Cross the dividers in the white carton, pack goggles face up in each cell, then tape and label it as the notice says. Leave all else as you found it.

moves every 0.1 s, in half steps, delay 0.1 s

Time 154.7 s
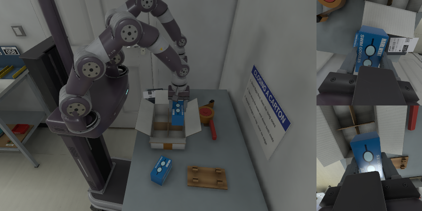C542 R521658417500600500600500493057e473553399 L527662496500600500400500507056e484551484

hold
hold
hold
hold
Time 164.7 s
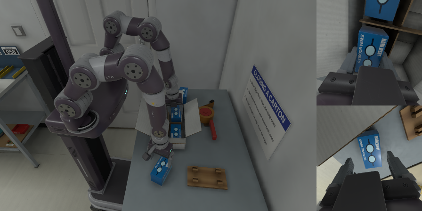C542 R499692368499600500588501453085e484567370 L522697451516599499402516507057e490575458

L497510500
L498510499
L497508500
L497508500
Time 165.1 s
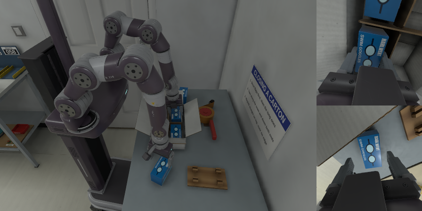C542 R499692368499600500588501453085e484567370 L523699451516599499402516507057e490577458

L500508500501500506500
L497510500502500514500
L500510500502500517500
L497510500501500518500
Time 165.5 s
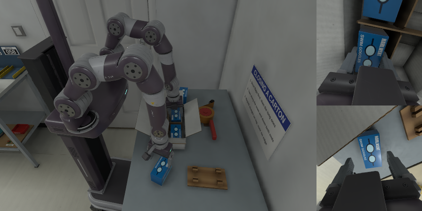C542 R499692368500600500588500453085e484567370 L522702451511599499401511507057e496578456

L496510499500500513500
L496508499499500507500
L497496500500500500500
hold
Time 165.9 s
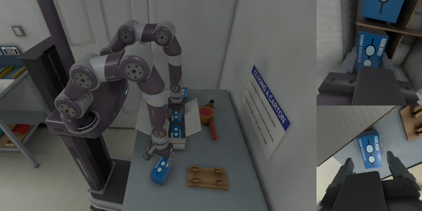C542 R499692368499600500588501453085e484567370 L522704451501600500400501507057e505578455

hold
L501498498500500500500
hold
hold
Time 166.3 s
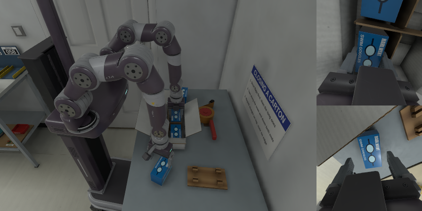C542 R499692368499600500588501453085e484567370 L522704451502600500400502507057e505578455

L499498502500500500510
L500498500500500503505
hold
hold
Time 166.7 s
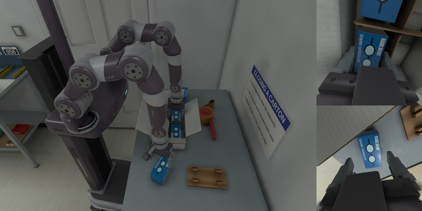C542 R499692368499600500588501453085e484567370 L522704451501600500400501507063e505578455

hold
L497498500
hold
hold
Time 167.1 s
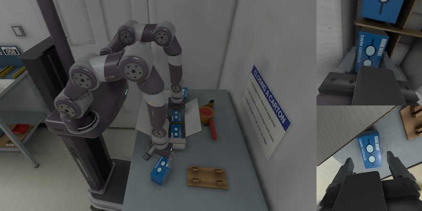C542 R499692368499600500588501453085e484567370 L522704451500600500400500507062e505579455

hold
hold
L499470502
L499442502
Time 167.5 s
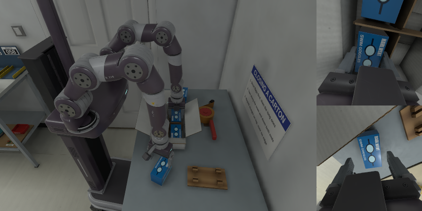C542 R499692368499600500588501453085e484567370 L522704451500600500400500507062e505578455

L497424500
L498424506500500500504
L509422537500504500500
L519424573500506500511
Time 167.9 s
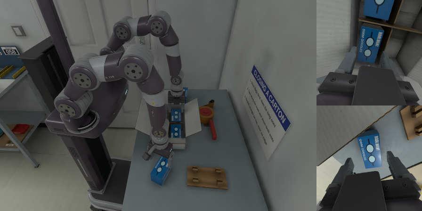C542 R499692368499600500588501453085e484567370 L522690452501600500400501507063e500567456

L527436602499506502500
L531450616500506500508
L532464621500508500500
L532474624502508501504
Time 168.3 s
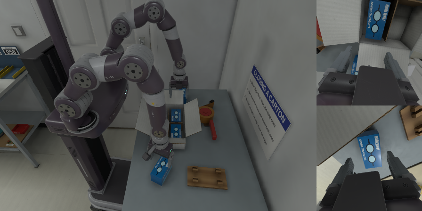C542 R499692368499600500588501453085e484567370 L527677470501600499401501511082e496557471

L531490626502506501500
L534506625503506500500
L530536615503506500500
L525562601501506498500
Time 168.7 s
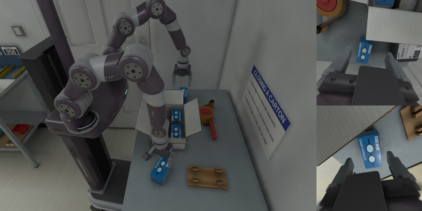C542 R499692368499600500588501453085e484567370 L534675496500600499401500516086e497559486

L517582569501504498500
L508582539
L502554514
hold
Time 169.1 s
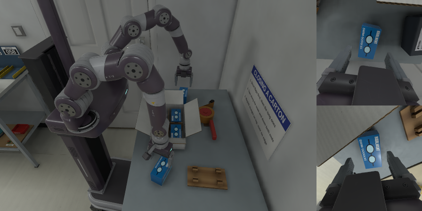C542 R499692368499600500588500453085e484567370 L538690511500600499402500519086e503574497

hold
hold
hold
hold
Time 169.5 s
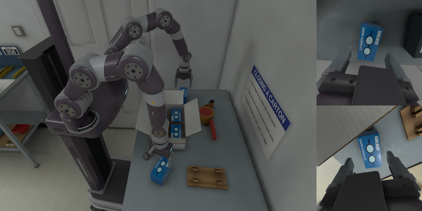C542 R499692368499600500588500453085e484567370 L538692511500600499402500519086e504576497

R501524493 L500526497502502501500
R500550487 L502552494503504500500
R500562490501502498500 L502562494
R499554494 L500554497
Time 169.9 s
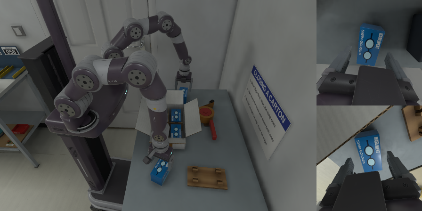C542 R499699366499600500588501453085e486572369 L538699511500600500402500521086e506580497

R496532499 L497532500
hold
hold
R498498499500500500469 L496498499500500500468
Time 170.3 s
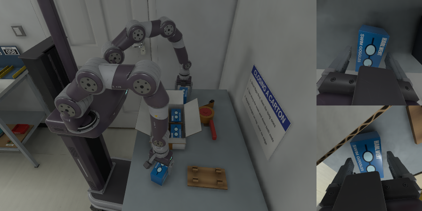C542 R499705366500600500588500452085e488579368 L538705511500600501402500521086e508586498

L498498499
hold
hold
hold
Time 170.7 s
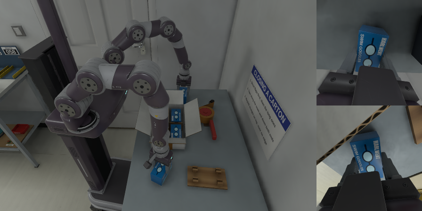C542 R500705366500600500588500452057e489579368 L538705511500600501402500521057e508586498

R497498500500500500496 L498498499500500500496
hold
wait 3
R497498498
L496496499
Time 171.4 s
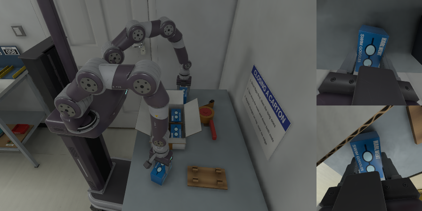C542 R500705366500600500588501452057e489579368 L538705511500600501402500521057e508587498

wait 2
L498498499
hold
R501494498500500497500 L497492498
R515476494499500494500 L494470498
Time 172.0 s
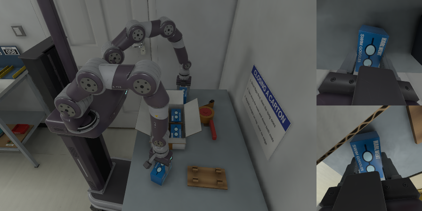C542 R499705366500600500588500452057e489579368 L538705511500600500402500521057e508586498

R534456489497502490500 L488444496
R565444482498502483500 L473416492500496500500
R588438478496502476500 L460400486500494500500
R602430480497502472500 L451392485500494500500
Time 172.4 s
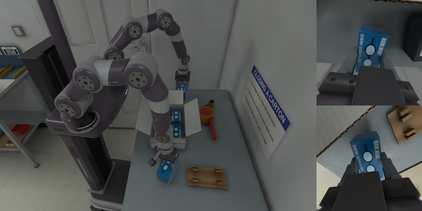C542 R509696364509600499587492451057e486573368 L535693510501600501402500519057e504577497

R603426489497502472500 L445394483499494502500
R600422502497500472500 L441398482499494502500
R595418515497498475500 L439398480499494502500
R585416534498494476500 L435402480499494502500
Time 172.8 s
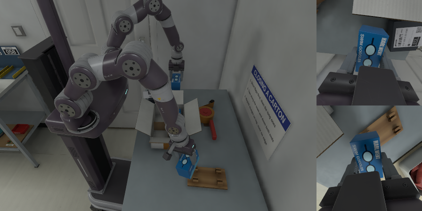C542 R531681363528596496583474451057e483565369 L524671506501600501401501515057e491557492

R577414550499492479500 L429408477499494502500
R556422571501488483500 L418432474499492502500
R541430590503486487500 L417462473499490502500
R513448607504484495500 L439510480
